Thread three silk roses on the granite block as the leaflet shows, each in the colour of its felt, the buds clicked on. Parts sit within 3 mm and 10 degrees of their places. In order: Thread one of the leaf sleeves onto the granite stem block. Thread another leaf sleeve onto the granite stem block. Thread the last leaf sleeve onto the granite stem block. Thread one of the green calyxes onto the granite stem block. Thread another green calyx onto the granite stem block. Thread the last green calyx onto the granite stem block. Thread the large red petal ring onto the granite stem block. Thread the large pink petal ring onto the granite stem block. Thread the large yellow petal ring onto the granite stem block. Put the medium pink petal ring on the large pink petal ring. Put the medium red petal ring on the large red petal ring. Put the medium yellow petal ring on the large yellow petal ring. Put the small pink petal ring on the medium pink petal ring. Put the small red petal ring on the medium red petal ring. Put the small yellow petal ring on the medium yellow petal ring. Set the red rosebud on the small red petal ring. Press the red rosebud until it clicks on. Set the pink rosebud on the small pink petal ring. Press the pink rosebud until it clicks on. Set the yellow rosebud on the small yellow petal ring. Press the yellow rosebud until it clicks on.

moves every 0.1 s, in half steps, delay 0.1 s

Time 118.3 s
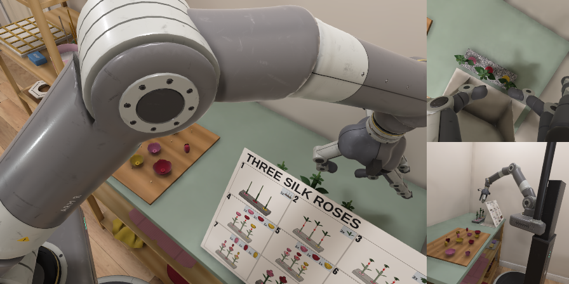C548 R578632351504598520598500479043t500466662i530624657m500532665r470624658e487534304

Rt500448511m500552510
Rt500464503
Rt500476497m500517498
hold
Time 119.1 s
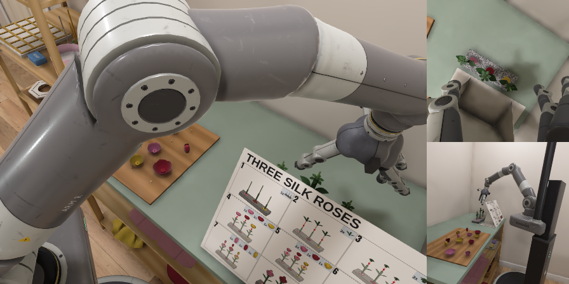C548 R576632353503598520599500483152t500410677i530624657m500588679r470624658e487534304

R458516572501470498500t500509499m500490499
R450518575501468498500t500508499m500490499
R443518575500466500500t500507500m500488500
R438520571500466500500t500507500m500488500
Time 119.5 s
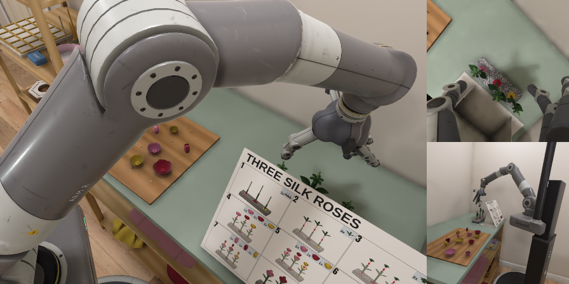C548 R566636369499598521600500506127t500423676i530624657m500573678r470624658e486535309

R435520568500466500500t500507499m500487500
R432520563500466500500t500507499m500488500
R427520559500468500500t500507499m500489500
R424522554500468500500t500508500m500495500
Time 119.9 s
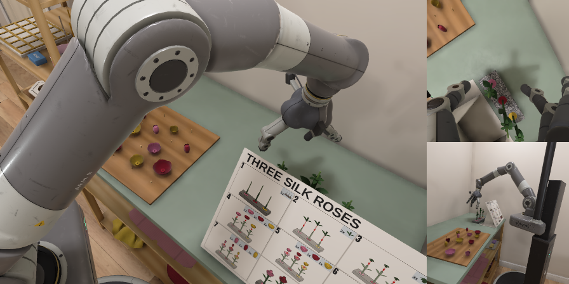C548 R551641384494598520595500532104t500431676i530624657m500558678r470624658e484535314

R421522548501466498500t500509500m500496500e489496509
R419522541500466500500t500510500
R415522536500466500500t500510500
R412524531502466501500t500500501i500499501m500494500r500500499
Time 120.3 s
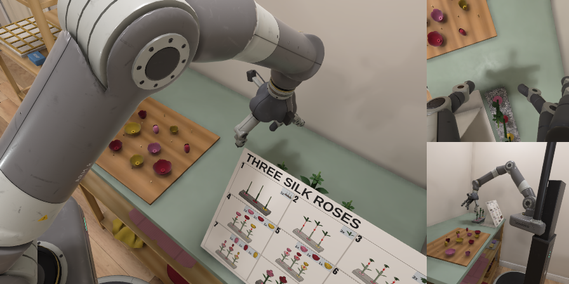C548 R533646394489598517583499556090t500440676i530624657m500553678r470624658e481533317

R411526525502468501500t500499500i500501500m500499500r500501499
R409524518500468500500t500502500
R409524512500466500500
R408524507500466500500t500500499m500501500
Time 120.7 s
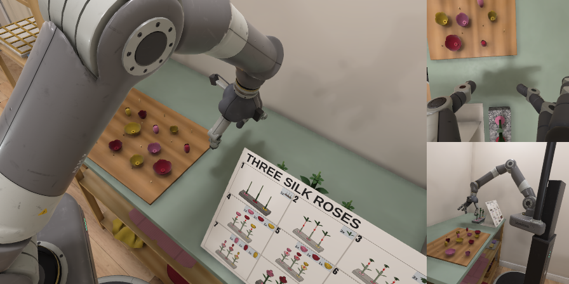C548 R513652399486598515566499575086t500442676i530625656m500551678r470622659e477531319

R409526500500466500500t500502500i500498502m500495500r500501499
R407526493500466500500t500502500i500499500m500501500r500503497
R408526488500468500500m500501500
R410528482500468503500t500502500i500501499
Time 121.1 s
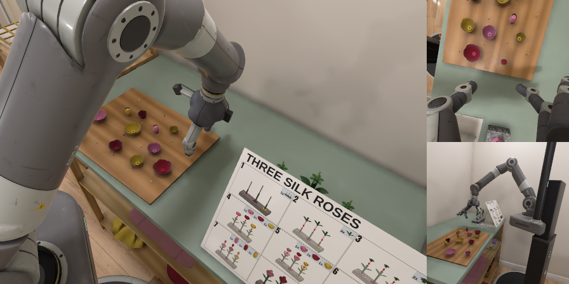C548 R492658398483598510544498590082t500444676i530623659m500550678r470622659e473529320

R413528479500466503500i500505496
R418530476500468500500i500505496
R425530474500470500500
R444530477500476500500
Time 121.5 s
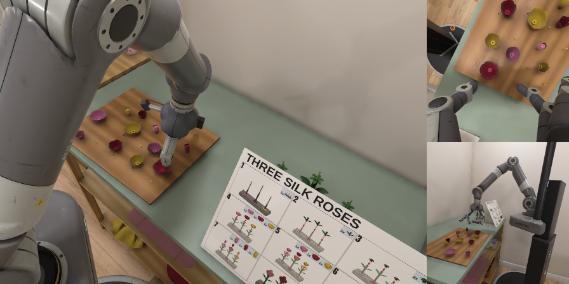C548 R473664393480598506520498598083t500445676i530625657m500551678r470622659e470527320

R466526485499484502500
R484516492499492502500
hold
hold
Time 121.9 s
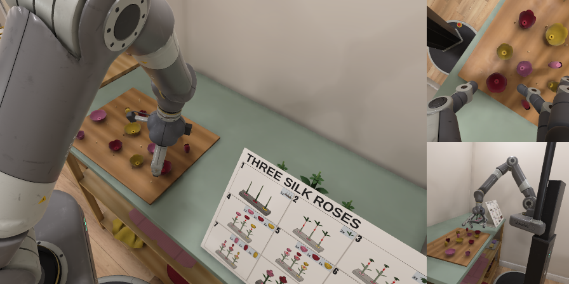C548 R466669390480598503509499600083t500445676i530624658m500551678r470622659e470528322

hold
R501520498t500504500i500501499m500496500r500503498
R501540498t500505500m500495500
R501542498t500505500m500495500
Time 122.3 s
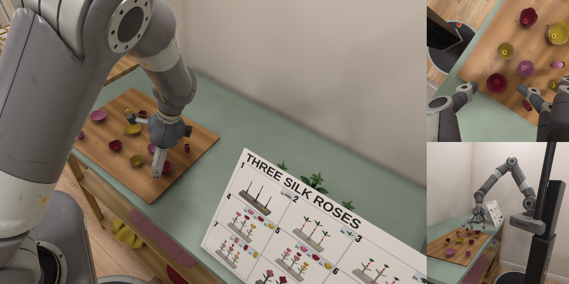C548 R466672390480598503509499600080t500447676i530623658m500550678r470623658e471529323

R501534498t500505500m500495500
R500524497t500505500m500495500
R500516500t500505500m500495500
R500508500t500505500m500495500
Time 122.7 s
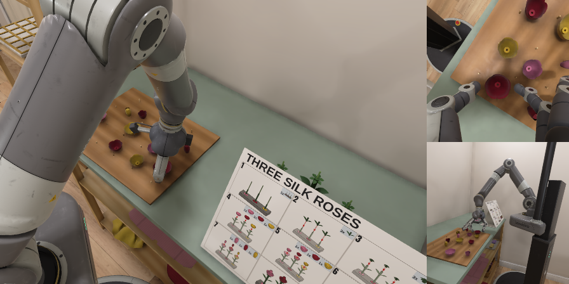C548 R467679389479598503509499600069t500452676i530623659m500544678r470624657e474533327

Rt500505500m500495500
Rt500505500m500495500
Rt500505500m500495500
Rt500505500m500495500
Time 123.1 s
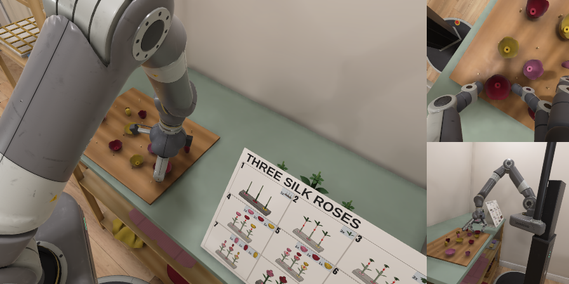C548 R467679389479598503510499600058t500457676i530623659m500539678r470625657e475533327

Rt500505500m500495500
Rt500505500m500495500
Rt500502499m500497499r500500501
Rt500505499i500499500m500491498r500495504
Rt500508498i500495504m500486496r500493506
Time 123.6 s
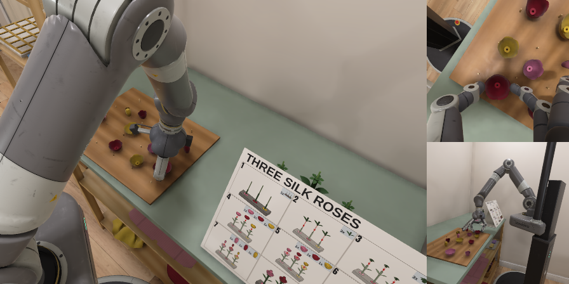C548 R467679389479598503510499600051t500461676i530623659m500536678r470625656e475533327

R500498500i500492507r500490509
R500486500t500510498i500493505m500487497r500493505
R503470500i500495504r500495504
R513448506i500495503r500494504
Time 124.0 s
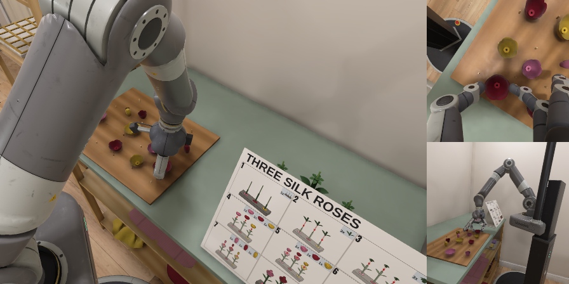C548 R467677390480598503510499600048t500462676i530612667m500533677r470612667e474532327

R528430516i500494504r500493505
R548428527r500495503
R564434533i500494503
R575442532i500496502r500501499e519508490
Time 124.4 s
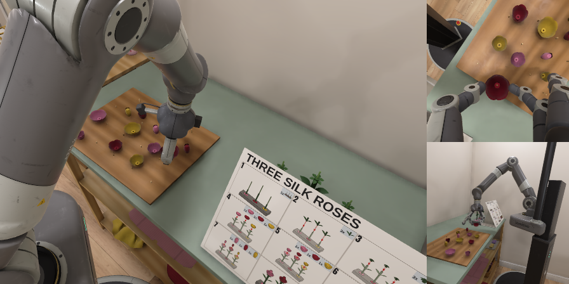C548 R475662394480598504509498600047t500462675i530606671m500533677r470605672e471528321

R583448528
R587454523i500495502r500506496
R588458519
R591460513
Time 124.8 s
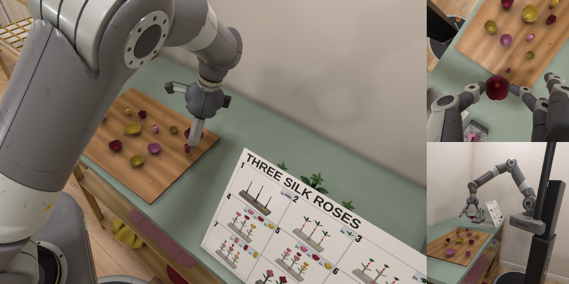C548 R493651400479598503509499600047t500463675i530600674m500533677r470603673e475530320

R593462504i500495502
R593464497
R593464492
R592468483
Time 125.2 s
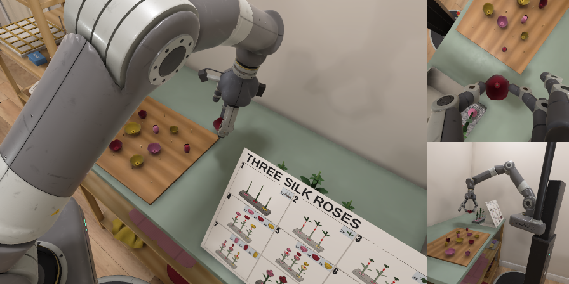C548 R514642401479598503510499600047t500463675i530595676m500533677r470603674e481535320

R592468478
R589472468
R589472459
R584474453
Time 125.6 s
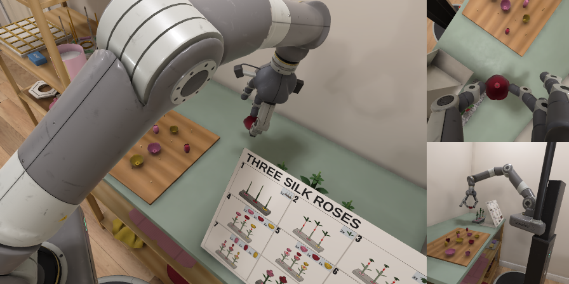C548 R534636395479598503510499600047t500463675i530595676m500533677r470603674e487540320

R580478445
R575480438
R571482431
R564484426
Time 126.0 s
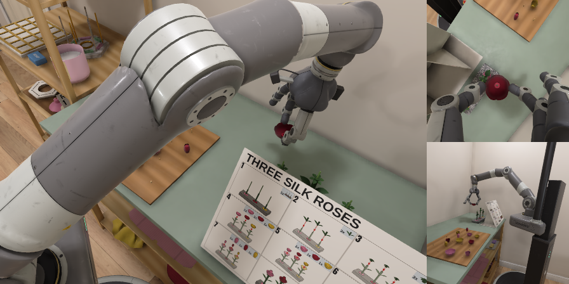C548 R552630382479598503510499600047t500463675i530595676m500533677r470603674e493544316

R561488424500500500500
R554494423
R544500425
R531508438
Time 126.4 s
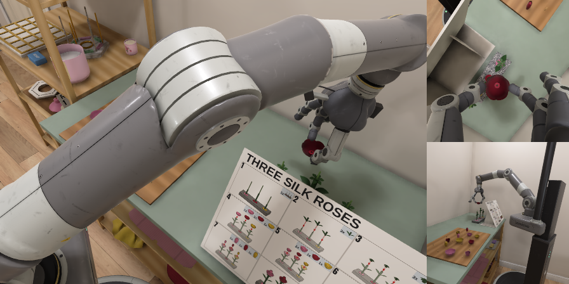C548 R565628365479598504510498600047t500463675i530595676m500533677r470603674e497547310

R519514459
R508512481
hold
R500500500
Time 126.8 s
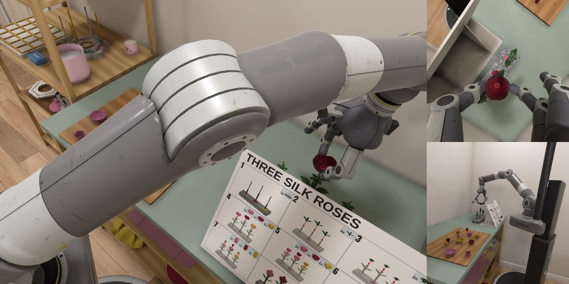C548 R569631357479598504510498600047t500463675i530595676m500533677r470603674e499548306

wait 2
R500506500
R500512500
R500516500
R500518500
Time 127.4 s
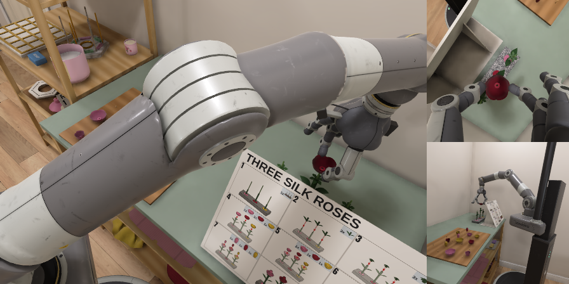C548 R569632358479598503510499600047t500463675i530595676m500533677r470603674e499548306

R500512500
hold
hold
R500516500e505506491
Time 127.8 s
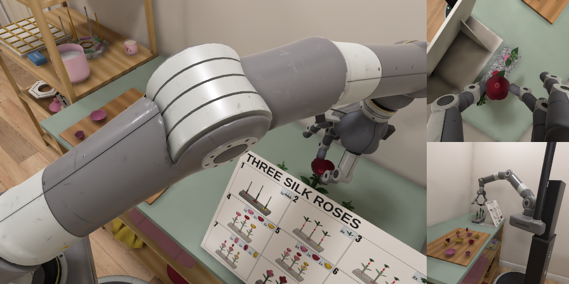C548 R569634358479598503510499600047t500463675i530595676m500533677r470603674e499549306

R500530500
R500528500
R500516500
R500508500
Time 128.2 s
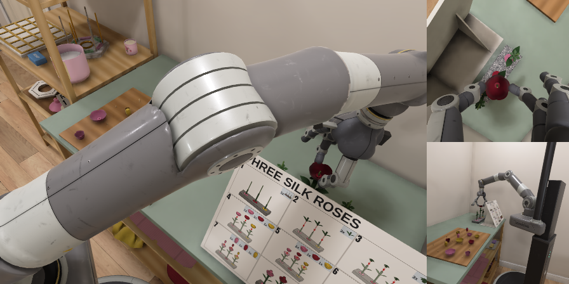C548 R569639358479598503510499600047t500463675i530595676m500533677r470603674e501550305

hold
hold
hold
R498498499t500506499m500491499r500504497
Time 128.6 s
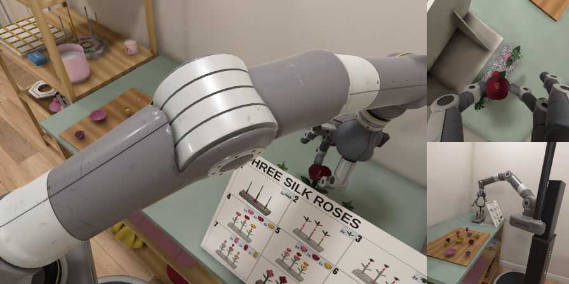C548 R569640358479598503510499600047t500463675i530595676m500533677r470603674e501551305

Rt500502500m500497500r500502499
R500496500t500499500m500501500r500501500
R501494498t500498500m500502499
R500484500t500497500m500503500
